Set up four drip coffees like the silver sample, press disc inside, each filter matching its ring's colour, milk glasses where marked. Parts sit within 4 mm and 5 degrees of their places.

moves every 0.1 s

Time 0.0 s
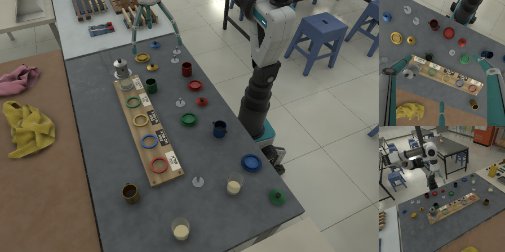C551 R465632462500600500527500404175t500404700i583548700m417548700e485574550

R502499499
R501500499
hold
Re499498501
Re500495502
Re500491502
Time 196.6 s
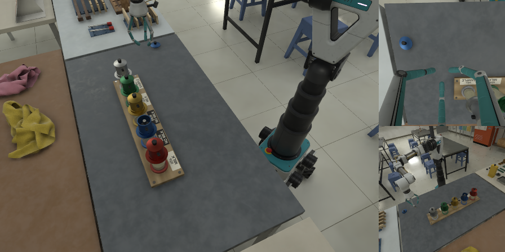C551 R441676527500600500486500401041t500474699i524513699m477513699e530599562

R511525566e519512517
R510526566e517510514
R511528565e513508511
R510530564e511506508
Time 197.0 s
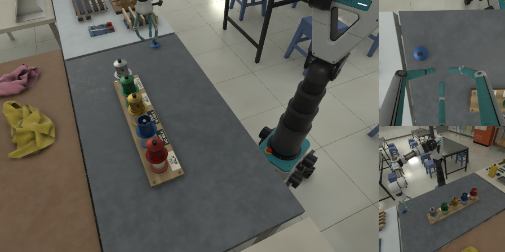C551 R445686551500600499486499401041t500474699i524513699m477513699e537603568

R511533561
R509534556
R507531542
R505526527
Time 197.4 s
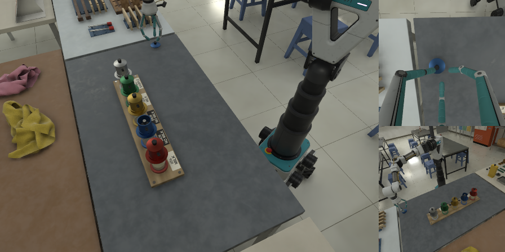C551 R448697570500600499486499401041t500474699i524513699m477513699e539604570

R504516512
R503508504
hold
hold
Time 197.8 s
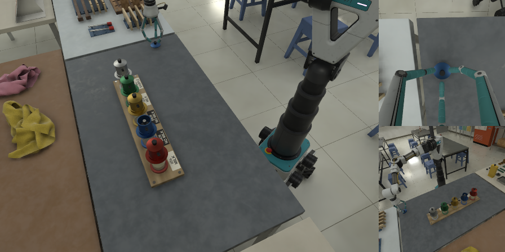C551 R448702573500600500486500401041t500474699i524513699m477513699e539604570

hold
hold
R503505499t500504500i496498500m505498500
R503511498t500510500i491495500m509495500
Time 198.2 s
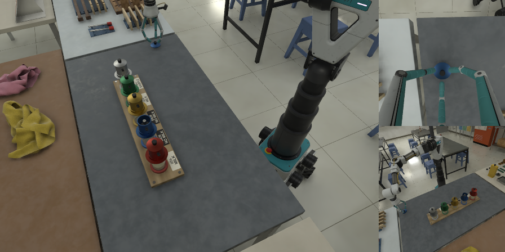C551 R448702573500600500486500401039t500475699i523513699m478513699e539604569

R503513499t500511500i490495500m510494500
R502509498t500511500i490494500m510494500
Rt500502500i497498499m503498499
Rt500506498i492495497m509495497
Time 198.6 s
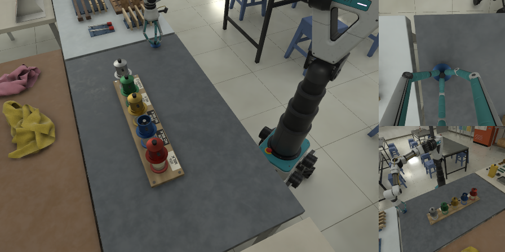C551 R448706573500600500486500401014t500487699i512507699m489507699e537603568

Rt500509497i487493495m513493495
Rm513493495
Rt500509497
Ri488493495
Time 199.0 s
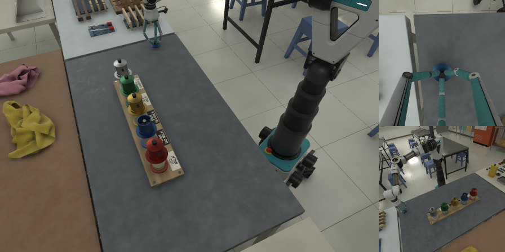C551 R448706573500600500486500401011t500488698i511507699m490506698e537603568

hold
hold
R503488496t500506498i490494496m510494496
R503478490t500505498i492495497m508495497
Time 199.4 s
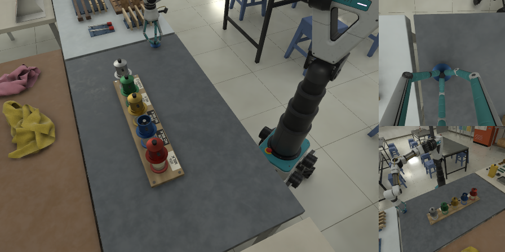C551 R448706573500600500486500401011t500488698i511506698m490506698e537603568

R504466475t500505499i493495498m507496498
R506460460t500504499i493496498m507497498
R506459447i494496498m506497498
R505461439
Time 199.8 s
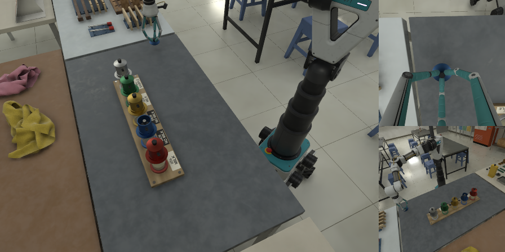C551 R448695563499600500486500401012t500487699i512506699m490506699e541603571

R505465435
R505467433t500504499i494497498m505497498
R505470432e483496487
R505471431e481495485
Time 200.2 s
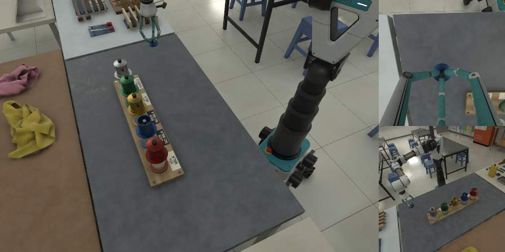C551 R449684542499600500486500401012t500487699i511506699m490506699e538602569

R505473430m505498498e478494482
R505474430i495497498
R506476430
R506476430
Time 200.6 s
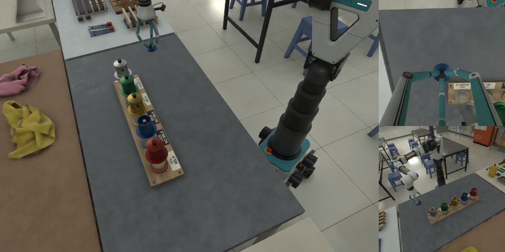C551 R450676519499600500486500401012t500487699i512507699m490506699e532599564

R506478429
R505478429
R505479429
R506480429
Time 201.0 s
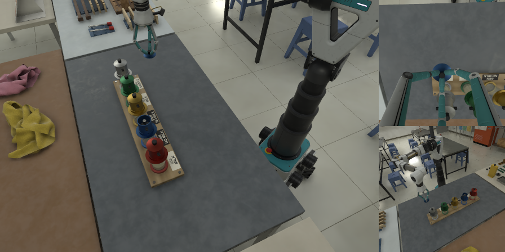C551 R451670499499600500486500401012t500488699i512507699m490506699e523595555

R506481429e473483460
R506481429e473479456
R505482428e474478454
R505482429e475481451
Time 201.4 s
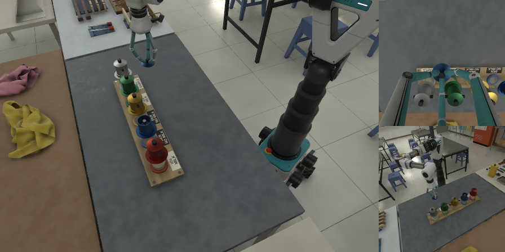C551 R452664473500600500486500401012t500487699i511507699m490506698e514589542

R505483428499500500500e478483450
R506485428
R506486428
R506487427
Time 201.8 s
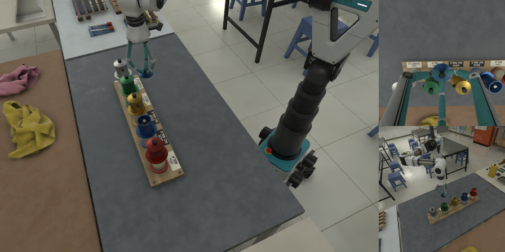C551 R453659450500600500486500401012t500487699i511507699m490506698e507583525

R506488427t500503499i495495498m504497499
R506490427
R506492427e492492434
R506495427e496492432
